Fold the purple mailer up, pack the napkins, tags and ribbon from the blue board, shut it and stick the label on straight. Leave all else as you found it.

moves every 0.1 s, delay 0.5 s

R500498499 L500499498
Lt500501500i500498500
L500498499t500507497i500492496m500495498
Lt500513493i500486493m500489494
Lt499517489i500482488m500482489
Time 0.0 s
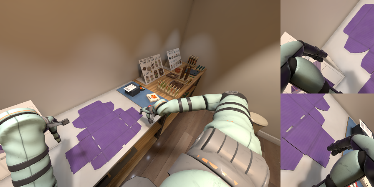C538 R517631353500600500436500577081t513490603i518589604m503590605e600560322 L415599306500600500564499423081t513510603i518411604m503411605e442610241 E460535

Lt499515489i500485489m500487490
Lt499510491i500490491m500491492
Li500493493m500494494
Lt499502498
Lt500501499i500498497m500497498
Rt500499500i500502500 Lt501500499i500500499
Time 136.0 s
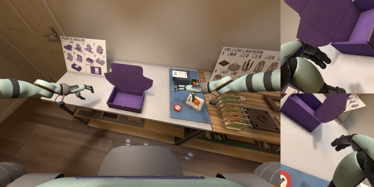C553 R569618337485598509416482552081t513478597i518600598m503601598e618524280 L419616338512599513432517429050t512492605i518430605m504430605e376525271 E500549

hold
hold
hold
hold
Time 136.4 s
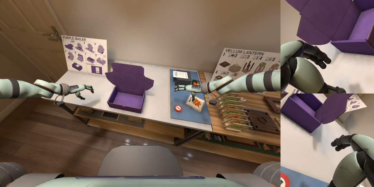C553 R570617337486599509416483552081t513478597i518600598m503601598e621524280 L421617338512598513432518429050t512492605i518430605m504430605e379525271 E500549

hold
R501498499
R501498499e499501500 L501497499e501500500
hold
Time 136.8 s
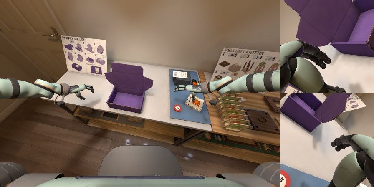C553 R570617337485598509416482552081t513478597i518600598m503601598e619524280 L420617338512598513432517429050t512492605i518430605m504430605e377525271 E500549

Re499502499 Le501502500
Re499501499 Le502501499
Re499503499 Le502502499
Re499502498 Le501502498
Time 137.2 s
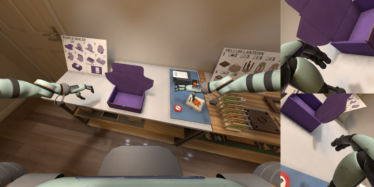C553 R570617337485598509416483552081t513478597i518600598m503601598e620524280 L420617338512598513432518429050t512492605i518430605m504430605e378525271 E500549

R500497499e499502498 Le499506495
Re501505496 Le496512492
Re504510493 Le495515490
Re506513491 Le494517489
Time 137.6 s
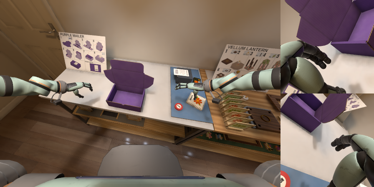C553 R570613335485598509416483552081t513478597i518600598m503601598e620520277 L420612336512598513432518429050t512492605i518430605m504430605e378521268 E500549

Re507514491 Le494518489
Re506514491 Le494519489
Re506515492 Le495519490
R500499499e506516492 Le495519491
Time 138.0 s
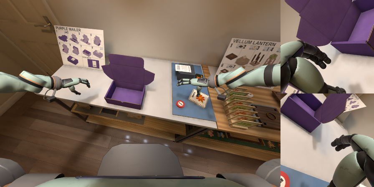C555 R570604331485598509416483552081t513478597i518600598m503601598e621515271 L420604333512598513432518429050t512492605i518430605m504430605e377518260 E500549

Re505515493 Le496518492
Re504513494 L501499498e497517494
R500499499e503512496 Le497515496
Re503510497 L500499498e498511497
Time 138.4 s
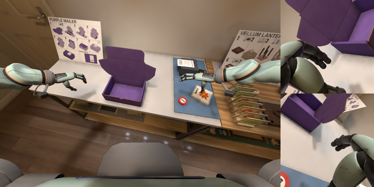C557 R570597328485598509416483552081t513478597i518600598m503601598e624513262 L420596329512598513432518429050t512492605i518430605m504430605e374518251 E500549

R500499498 Le499508499
hold
hold
L500499499
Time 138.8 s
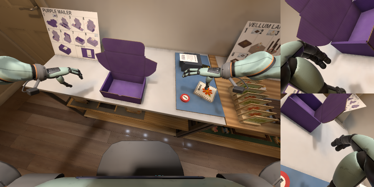C558 R570591325485598509416483552081t513478597i518600598m503601598e626512256 L420590326512598513432518429050t512492605i518430605m504430605e373519245 E500549

hold
hold
R519501503498501497500t500499499i500501499m500501500e504507496
R539502507496503495500t500493495i500507495m500507496e506512493
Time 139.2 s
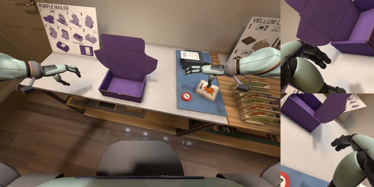C559 R570588323485598509416482552081t513478597i518600598m503601598e627513253 L420588325512598513432518429050t512492605i518430605m504430605e372520242 E500549

R546502509496504494500t500491493i500510492m500510493e506511493
R545503509496504493500e504509498
R543508508496504493500e502508504
R539516507496503494500t500498498e501509508
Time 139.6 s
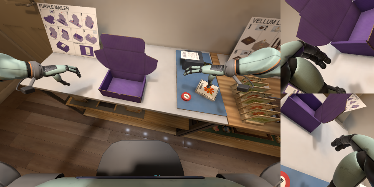C559 R571588324486599509416483552081t513478597i518600597m503601598e628514253 L420588325512598513432518429050t512492605i518430605m504430605e372520242 E500549

R525528505e500512514
R511536502499501498500
R504524499
R500507499
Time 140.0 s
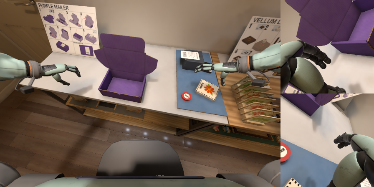C559 R591590327495600503418494557081t513470590i518609590m503610592e630518251 L420588325512598513432518429050t512492605i518430605m504430605e371520242 E500549

hold
hold
hold
hold
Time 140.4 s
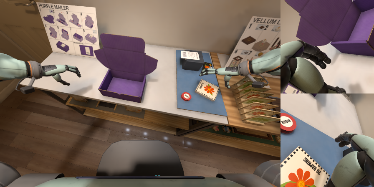C559 R600603329499600499419500559081t513468589i518610589m503611591e630523255 L420588325512598513432518429050t512492605i518430605m504430605e372520242 E500549

hold
R500498500
hold
hold
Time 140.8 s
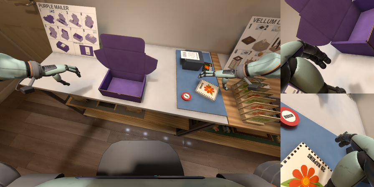C559 R600604329500600500420500559081t513468589i518610589m503611591e630523256 L420588325512598513432518429050t512492605i518430605m504430605e372520242 E500549

hold
R504517495
R507534492
R505532495
